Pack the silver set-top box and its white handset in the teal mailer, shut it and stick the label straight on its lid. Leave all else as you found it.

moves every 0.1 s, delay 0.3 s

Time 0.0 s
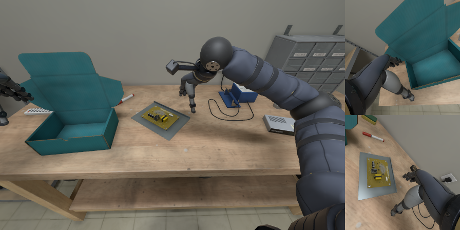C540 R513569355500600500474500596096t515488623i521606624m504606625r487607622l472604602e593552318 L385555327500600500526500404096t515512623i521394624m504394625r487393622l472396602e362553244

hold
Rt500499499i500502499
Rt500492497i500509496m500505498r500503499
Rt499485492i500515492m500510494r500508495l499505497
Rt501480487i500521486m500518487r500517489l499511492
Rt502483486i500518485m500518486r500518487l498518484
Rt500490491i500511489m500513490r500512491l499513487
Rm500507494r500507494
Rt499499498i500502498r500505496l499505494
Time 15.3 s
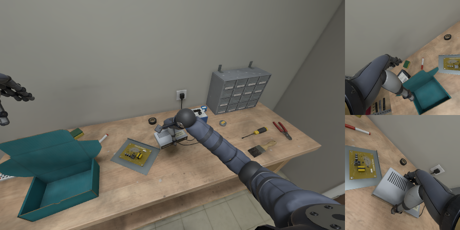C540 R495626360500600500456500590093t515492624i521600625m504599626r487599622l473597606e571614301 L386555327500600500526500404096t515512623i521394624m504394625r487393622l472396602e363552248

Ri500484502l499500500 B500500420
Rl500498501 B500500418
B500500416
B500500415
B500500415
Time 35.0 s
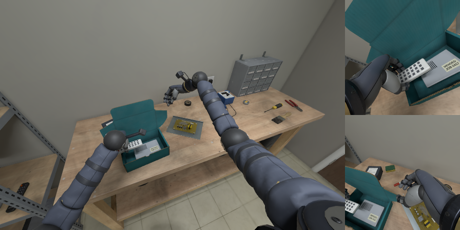C540 R492603402449582474457501590021t515528624i521563625m504565625r487565622l472567609e554591322 L441637353497600506541507409035t515480624i521430626m504430625r488430622l472434609e412619261

Rm500501501 L507502507
L502500502
hold
hold
L500506499
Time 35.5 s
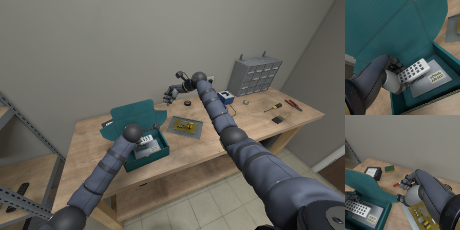C540 R492603403448582475458501591020t515529624i521564625m504565626r487565622l472567609e553590323 L452639362497600506541506409035t515480624i521430626m504430625r488430622l472434609e423616270

L500513498
L499523498
L499530499
L500531499
L501527499
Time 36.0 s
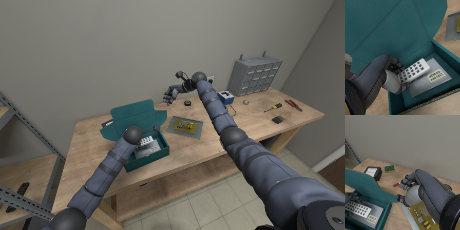C540 R492603403449582475458501591020t515529624i521564625m504565626r487565622l472567609e552590323 L452644361497600506542506409035t515480624i521430626m504430625r488430622l472434609e423618268

L501517500
L501509500
L500503500
hold
hold
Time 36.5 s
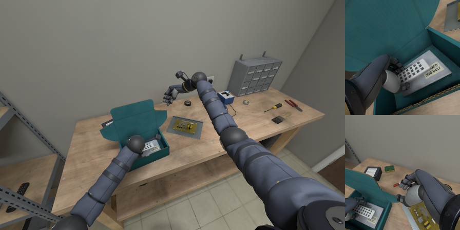C540 R492603403449582475458501591020t515529624i521564625m504565626r487565622l472567609e553590323 L452656361497600506541507409035t515480624i521430626m504430625r488430622l472434609e424620265

hold
Lt500489498i500506499m500503499r500502500
Lt500496500i500502500m500501500r500501500
Lt500501500i500499500m500499500r500499500l500499500
Lt500502500i500498500m500498500r500498500l500497500
Lt500503500i500497500m500496500r500496500l500496500
Lt500504500i500496500m500495500r500495500l500495500
Lt500505500i500492500m500492500r500491500l501488500
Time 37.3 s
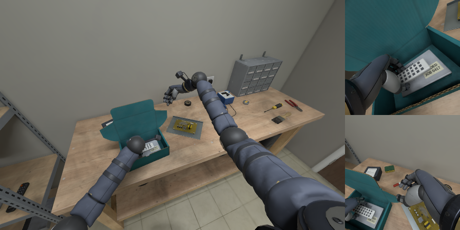C540 R492603403449582475458501591020t515529624i521564625m504565626r487565622l472567609e553590323 L452656361497600506541507409038t515482625i521429626m504429626r488429622l472434609e424621265

Lt500503500
Ll500491500
Ll500495500
R499500499 L500499499
R497504498 L500494499
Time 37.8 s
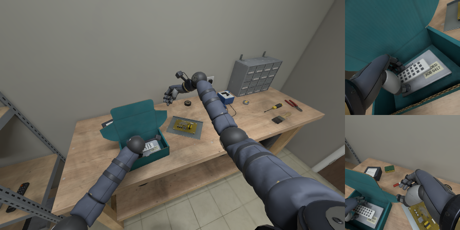C540 R492603403449582475458501591020t515529624i521564625m504565626r487565622l472567609e553590323 L452656361497600506541507409052t515487625i521420626m504420626r488420622l473421609e424621265

R494510496 L500487500
R491513495 L500475501e496494507
R491513494 L501465501501499500500t500495500i500505500m500505500r500504500l500503500e496492510
R494509496 L502457502502499501500t500487500i500513500m500512500r500512500l500511500e498490512
R497504498 L504453503503500501500m500512500r500512500l500511500e500488514
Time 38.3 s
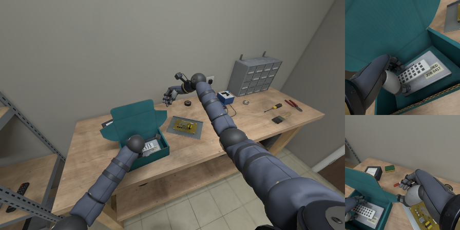C540 R490606402449582475458501591020t515529624i521564625m504565626r487565622l472567609e552593322 L452652361497600506542507409052t515487625i521420626m504420626r488419622l473417609e424619266

L506450504503500502500t500489500r500511499l500510500
L506449505504500502500t500496500i500505500m500506500l500504500
L506447507504500502500t500500499m500501500l500504500
L505447508504500502500t501495499i500505499m500503499
L503448509504500502500t500498500i500501500m500501500
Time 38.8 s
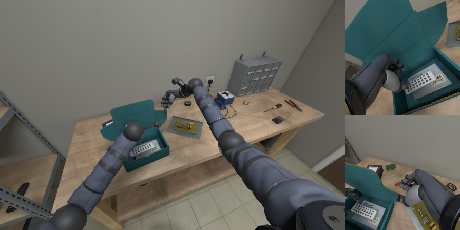C540 R488610401449582475458501591020t515529624i521564625m504565626r487565622l472567609e551595321 L453628363495599511542512410026t515474625i521433626m504432626r488433622l473429609e424613274

L502449510504500502500e502474522
L500450514504500502500
L499453520505500502500i500499500
L496463526505500503500e496467519
L494474529505500503500e492469515
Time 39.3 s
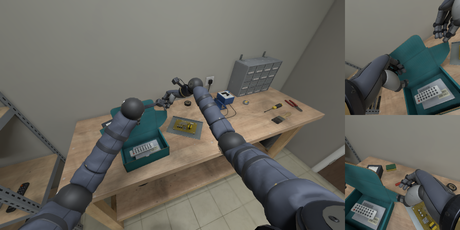C540 R488610401449582475458501591020t515529624i521564625m504565626r487565622l472567609e551595321 L455600368491598519541521411021t515471625i521436626m504435626r488434621l473432609e426600286

L493485525504500502500
L494494518503500501500
L497499509
hold
hold
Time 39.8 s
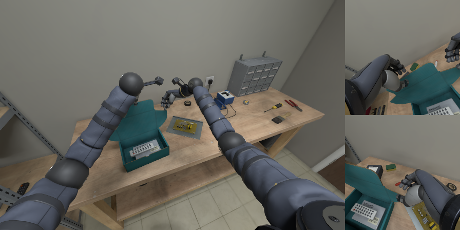C540 R488609401449582475458501591020t515529624i521564625m504565626r487565622l472567609e551595320 L453584382487596526540529413022t515472625i521435626m504435626r488434621l473432609e426587293

hold
R498503499 L500502499
R496506498 L500506499
R494510496 L500510500
R492512495t500504500i500496500m500495500r500496500l500495500 L500514500t500495500i500506500m500505500r500503500l500505500
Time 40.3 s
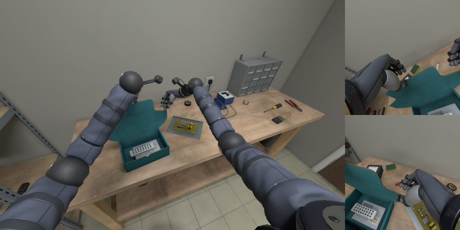C540 R488610401449582475458501591020t515529624i521564625m504565626r487565622l472567609e551595320 L452584383487595527540530414022t515472625i521435626m504435626r488434621l473432609e426587293

R492513496t500505500m500494500r500495500l500494500 L500515499t500494500m500506500r500504500
R493512496t500505500i500495500m500494499r500495500l500494500 L500513499t500494500i500507500m500506500r500504500l500506500
R495509497t500504500i500495500m500494499r500495500l500494500 L500510500t500495500i500507500m500506500r500504500l500506500
R496505498t500504500i500495500m500495500r500495500l500494500 L500507500t500495500i500507500m500506500r500504500l500506500
Rt500504500i500495500m500495500r500495500l500494500 Lt500495499i500507499m500506499r500504500l500506500
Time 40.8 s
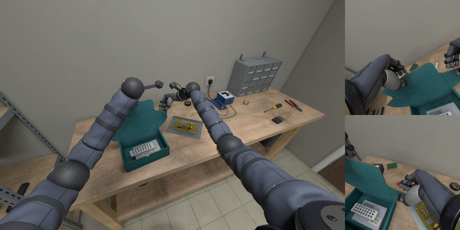C540 R484615399449582475458501591013t515533624i521561625m504560626r487561622l472562610e550598318 L453591383487595527540530414012t515467625i521440626m504440626r488437621l473437610e426591291

R499501499t500504500i500495500m500495500r500495500l500495500 Lt500495499m500506499r500504500l500506500
Rt500499500i500495500m500496500r500495500 Lm500501499r500508500l500501499
Rt500505498i500498499m500499499r500495500l500496500 Lt501487496i499507498m500502499r500510500l501502499
R500501500t501513495i499495497m500498498 Lt502479492i498510496m500503498l501502499
Rt502521492i499493496m500497498r501497499 Lt503477490i498511495m500505497r500503499l501501500
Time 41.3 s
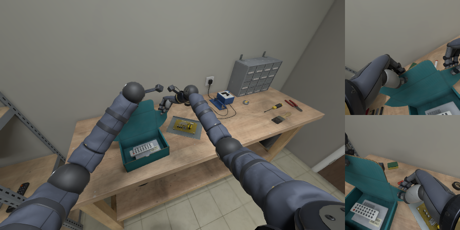C540 R483617398449582475458501591001t515537625i521554626m504553626r487554622l472554610e549599318 L453593383487595527540530414001t515463625i522448626m504447626r488443621l472445610e426592291

Rt502521492i499492496m501496498r501496498 L500500500501500500500t503477490i499512495r501505498
Rr501495498 Lm501505498l501501500
Ri499491496 L500500500t503478491r501505498
Rm500495498 L501500499502500501500l500502499
L502501497505500502500
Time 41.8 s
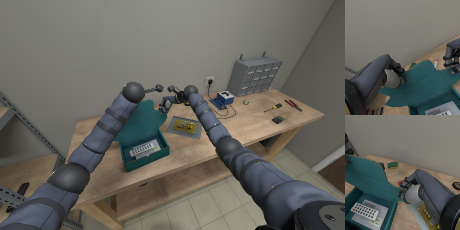C540 R483618398449582475457501590000t516539624i521552624m504552625r488551622l472551610e549599318 L453593383487595528540531414000t515461624i521448626m504448625r487448623l472444609e426592291

R501500499501500501500 L503502493510500504500
R501500498 L504502491513499506500
R501500498501500501500 L505503489516499507500
R501500498502500501500 L505504489517500508500e489517485
R501500498502501501500 L506505488517500508500e489515485
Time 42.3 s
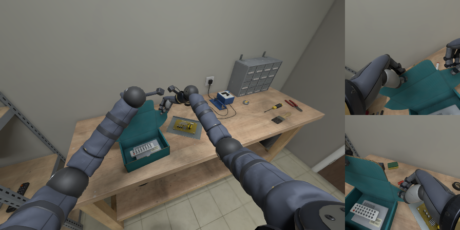C540 R483618398448582475457500590000t516539624i520552624m504552625r487551622l472551610e550600317 L453593381483591537538541417000t515461624i522448626m505448625r487448622l472445609e423597287

R501500498502501501500 L506506487517499508500e491516485
R502500498503500501500 L506508486518499508500e493517484
R502500497503500501500 L507509486518499508500t502478491m500504498r501506497l501501500e494516484
R502500497503500502500t501519492i500492497r501495497 L507511485518500508500
R503500497503500502500 L507513485518500509500
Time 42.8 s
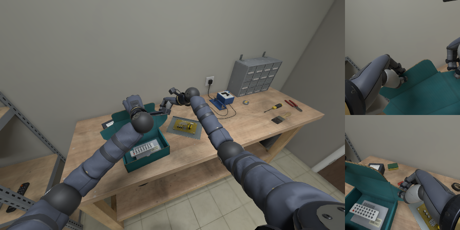C540 R483618397447582478458496590000t515539624i520552624m504552625r487551622l472551610e551602316 L456594376472575561531567432000t515462624i522448626m505448625r487448622l472444609e419604281

R503500496503501502500 L507516484518499508500
R503499496504501502500 L506519484517499508500
R502499496504500502500 L505522486517499508500
R502499497 L504524488518500508500e501507493
R501499499501500501500 L502526492518500508500
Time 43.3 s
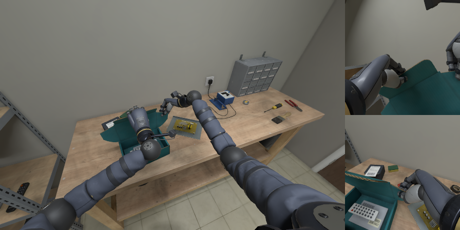C540 R484618395444581484458489590000t515539624i521552625m504552625r488551622l472551610e554607312 L460598369463546581519589458000t515461624i522448626m504448625r487448622l473444609e417612273

R500499500 L500527496517500508500
L499527499516499507500
L498525501515499507500
L498520502511500506500
L498514502507500503500
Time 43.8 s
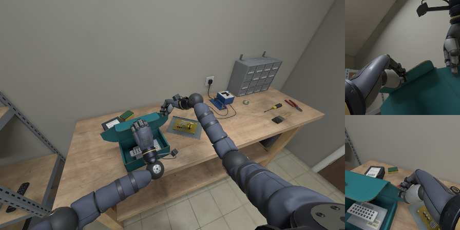C540 R485618393442581487458484589000t515539624i521553625m504552625r488551622l472551610e556609310 L462609363458508591503600492000t515461624i522448626m504448625r487448622l473445609e420616269

L498508501504500501500
hold
hold
hold
L499499501497500498500
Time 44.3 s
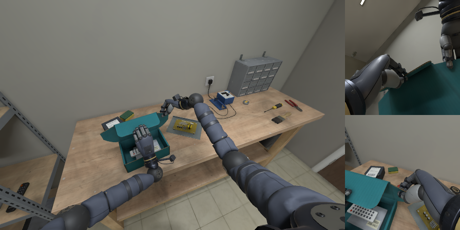C540 R485618393443581487458484589000t515539624i521552625m504552625r488551622l472551610e555609310 L462615363458490590496600509000t515461624i522448626m504448625r487449622l473445609e425617271

R499499502499500499500 L498495501494500497500
R499499503498500499500 L498489501489499495500
R498499504497501498500 L498484502486499493500t501483494i498509497m500502499r501503498
R498499505496501498500 L497480504484500492500t500494498i499503499m500501500r500501499
R498499505496500498500 L496479506483500491500t500501500i500499500m500499500r500499500l500499500e487494500
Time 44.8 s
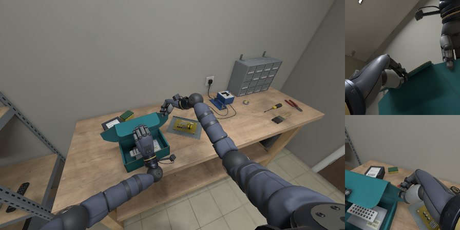C540 R485618394443581486457485589000t515539624i521552625m504552625r488551622l472551610e555608311 L462613364458496591499600503000t515462624i522449626m504448625r488449621l473445609e422617270

R498499504496500498500 L496479506482500491500t500502500i501497500m500498500r500498500l500497500
R499499504497500498500 L497480504482500492500t500502500i501495501m500496500r500496500l500496500
R499500502 L499480500483500492500t500503499i501494500m500495500r500495500l500495500
R500500501499501499500i500493497m500495497 L501480496483500492500t500509499i501484499m500490500r500492500l500493500
L498479492484501491500t500506499i500485498r500492500l500493500e499495506
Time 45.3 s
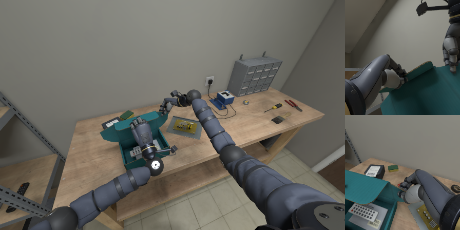C540 R484618395446582481457493590000t515539624i521552625m504552625r488551622l472551610e552604314 L461604366460531586513595472002t515465625i522449626m504447625r488447621l473443609e417615270

L493478491485502490500t500504500i499490499m500494500r500492500l499494500
L480478492486503488500i499498500
R499500500500500500500 L468479494488504486500i499502500
L460484497490505485500e471492492
L457490499491505485500e468491489
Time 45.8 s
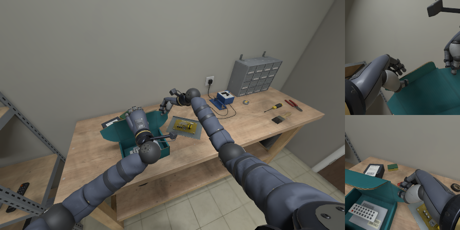C540 R483618396446582480458494590000t516540624i521553625m504552625r488550621l472551610e552603315 L459595363468558575525581447022t515471624i522433625m504436625r488437621l473434609e416613271

L457497501491505485500e469492486
R500500499 L458502502491505484500e472493484
L459508503490505484500
L461512503490506485500
L464516503491506485500
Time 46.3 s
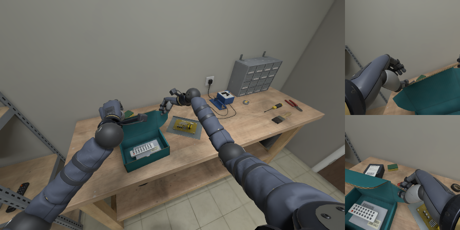C540 R484617396446582480458494590000t515540624i521553625m504552624r488550621l472551610e552603315 L438589362496579561540558429021t515472624i521435625m504436625r488435621l473433609e399608265

L467519502491505484500
L471522501491505484500
L474523500491505484500
L479523499491505485500
L484522498492505486500
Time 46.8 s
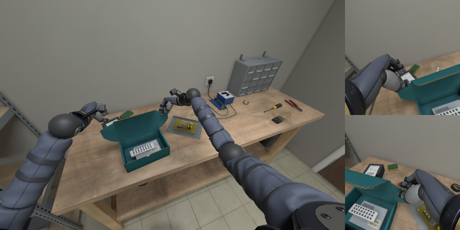C540 R484618396446582480458494590000t516540624i521553625m504552624r488550621l472551610e552603315 L420598363525586545545531416021t515472624i521435625m504436625r488435621l473433609e388606256

L490516498494504490500
L494510498496502493500
L497504499498501497500
L499502499
L500500499500500500500
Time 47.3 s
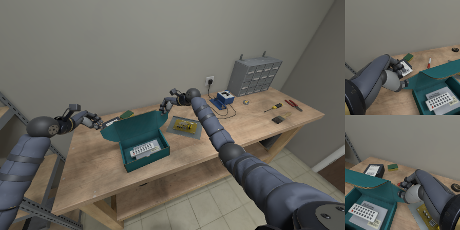C540 R484618396446582480458494590000t516540624i521553625m504552624r488550621l472551610e552603315 L411608362549582529542508409021t515472624i521435625m504436625r488435621l473433609e385605253

Rt500517493
hold
L502502502499500500500
L504506503498499500500
L506510505498499499500
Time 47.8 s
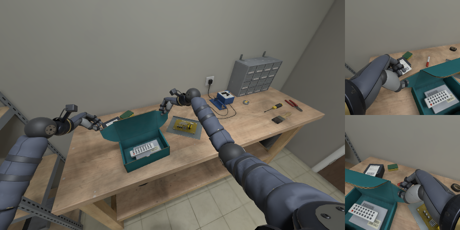C540 R484618396446582480458494590000t515540624i521553625m504552624r488550621l472551610e552603315 L411609362551582528541506409021t515472624i521435625m504436625r488435621l473433609e385605253

L508513505498499499500t500496500i500502500m500503500r500503500l500504500
L508513505498500499500t500495500i500503500m500504500r500504500l500505500
L508512504t500495500i500503500m500504500r500504500l500505500
L505508503t500496500i500503500m500504500r500504500l500505500
L503506502500499500500t500496500i500503500m500504500r500504500l500505500
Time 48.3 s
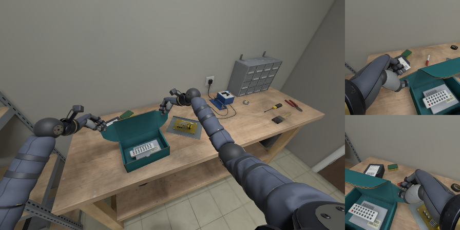C540 R484618396446582480458494590000t515540624i521553625m504552624r488550621l472551610e552603315 L414614364551582526543502410018t515470624i521436625m504437625r488436621l473435609e387606255

L502503501t500496500i500503500m500504500r500504500l500505500
Lt500496500i500504500m500504500r500504500l500505500
Lt500496500m500504500r500504500l500505500
Lt500496500i500504500m500504500r500504500
Lt500501500i500504500m500505500r500505500
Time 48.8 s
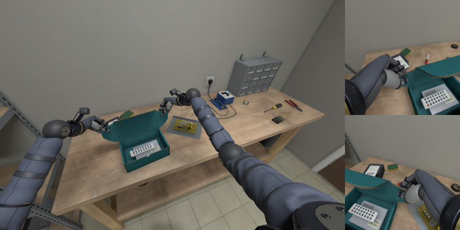C540 R484618396446582480458494590000t515540624i521553625m504552624r488550621l472551610e552603315 L416617365551582526543501410005t515463624i521441625m504444625r488443621l473444609e390608256

Lm499500500
Li500504500r500499500
Lt500497499i500501500m500501499r500501500l500503500
Lt501489497i500503499m501504499
R500500499500503500500 L500500499500497500500t501481494i499506497m501506498r500502499
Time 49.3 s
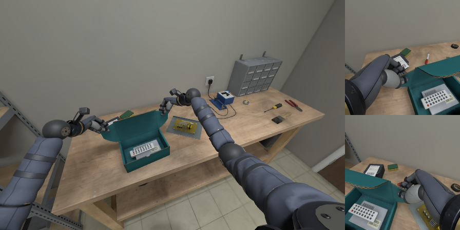C540 R484618396446582480458494590000t515540624i521553625m504552624r488550621l472551610e552603315 L416617365551582526543502410002t515464625i521446625m504446625r487448622l473447609e390608256

R500500498499506500500 L501500497500494500500t502477491i499509495m500507497r501504498e500501497
R501500497498511500500 L503500495500489500500t502479492i499509496
R502500496498515499500 L503500494500485500500i499510496
R502499495498518499500 L504500494500482499500m501508496r500503499
R502500494498519500500 L505500494500481499500
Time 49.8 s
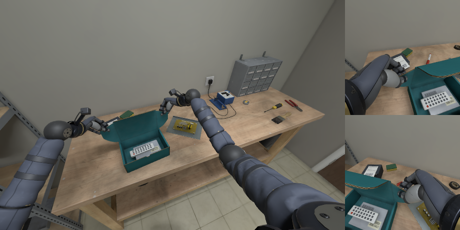C540 R484618396444582484466495594000t515540624i521553625m504552624r488550621l472551610e553606313 L417618364549582530551502414000t515460624i521447624m503448625r488448622l473450609e390609254

R502500494498519501500 L506500494500481500500i500509496
R501500493499520500500 L506500494500480500500r501505498
R501500493499520500500 L506500495500480499500
R500500492499520501500i499495498r501494497l501499499e496509492 L506500496500481499500
R499500493498519501500e499504496 L507500496499481499500
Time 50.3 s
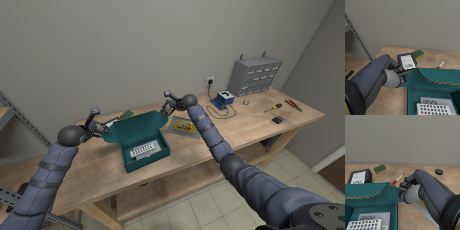C540 R484618393442582502500498600000t515539624i521552624m504552625r487552622l472551610e552613306 L419617362536581546577502437000t515461624i521448624m504448625r487447622l473450609e398615254

R499500493498519501500e499501499 L507500496499480498500
R498500492497520501500e496500500 L507500497499480497500
R498500492497520502500e495498502 L508501498499481496500
R497501492496519503500e494497503 L508501498500481496500
R497501492496518504500e493498503 L509501498501481495500t502479491i499507497
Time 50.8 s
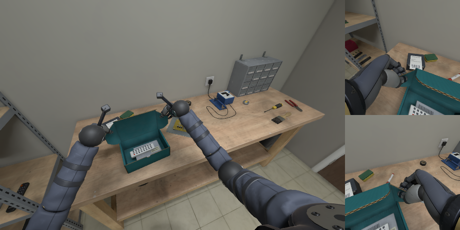C540 R484618390444581518531500595000t515539624i521552625m504552625r488552622l473550609e551616303 L421617360521581555594499465000t515461624i521448624m504448625r487447622l473450609e407618258

R497501492496518505500e488501499 L509502497502482494500
R497502491496518506500e483504495 L509502498503482494500
R496502491497518507500e482506492 L509502497504482494500
R496503491498518508500e483507490 L509503497506483494500
R497504490500516510500 L509504496508484494500
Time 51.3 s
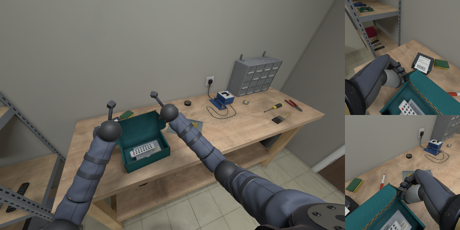C540 R483618386448579532562509578000t515539624i521552625m504552625r488552621l473550609e548615304 L425618359508579561600491498000t515461624i521448624m504448625r487448622l473450609e419620264

R499505488503514510500 L509505494509486496500
R502508487507510510500 L509508491512490500500e508510485
R505511485511505509500 L509511488515494503500e501514476
R507514483514502509500 L509514484516498506500
R508517483516500509500t501519492i500495498r500496498 L508517483517500508500
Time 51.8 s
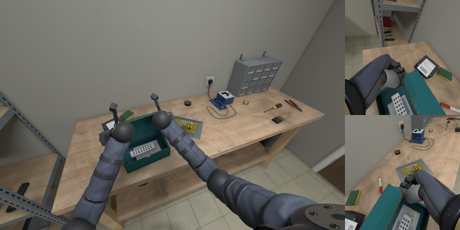C540 R482620381446567551579520557000t515538624i521552624m504552624r488551621l473550609e541622295 L430619356495568574595480525000t515462625i520449624m504448625r488449621l473450609e430623263

R509520484517499508500 L508520483517501508500
R509523484516499508500e531514465 L507522484516502508500t503477491i500505498m501507497r500503499
R507524485515499507500e526510469 L507524486514501507500
R506524487512499506500 L506523488513501506500
R504520491508499505500 L504519491509501504500
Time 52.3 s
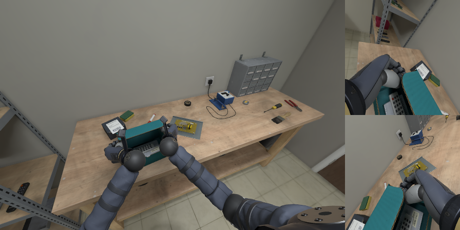C540 R486627372439541568577514562000t515538624i521552624m504552624r487551621l473550609e554632278 L434627347487541590597486521000t515462625i521449624m504448625r487448622l473450609e427631245

R502514494505499503500 L502513495505501502500r501505498
R501508497 L501507498502501501500
R500505499500499500500
Lm500508496r501507497
hold
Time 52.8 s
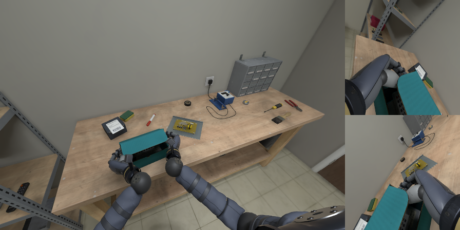C540 R488634368436525572576511564000t515538624i521552624m504553625r487552622l473550609e560634268 L436634343485526595598489518000t515462625i521449624m504448626r487447622l473450609e426633237

Rt501514495i500497499m501496498r501496498
Rt500505499i500499500m500499500r500499499
Rt500499500i500501500m500501500r500501500l500501500 L500501501500500499500
Rt500498500i500502500m499502500r500502500l500502500
Rt500497500i500504500m500503500r500503500l500504500
Rt500496500i500505500m500504500r500504500l500505500
Rt500495500i500508501m500508500r499512501l500509500
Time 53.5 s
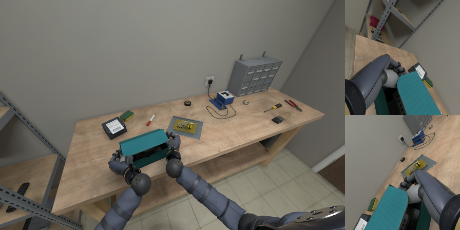C540 R488634367435525572576511564002t515537624i521553624m504554625r486553622l473550609e560634267 L436634343486525596598490517000t515462625i521449624m503448626r486448622l473450609e425633237

Rm500509500r500511500 Li500504499r502507497
Rm500505500r501506499l500507500
Rt500499500i500502500r502500499l500506500
hold
R501500499
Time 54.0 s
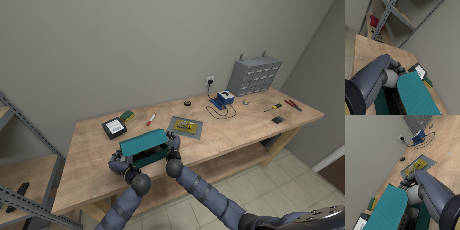C540 R488634367435526572576511565016t515531624i521562625m503563625r486565622l473560609e560634267 L436634343486525596598490517000t515462625i521448624m503448625r487448622l473450609e426633237

R502500497
R506500493
R510499489t500495500i500505500m500504500r500504500l500505500
R518498488t500493500i500506500m500506500r500506500l500507500
R524496490500499499500t500496500i500504500m500504500r500504500l500504500e526496492
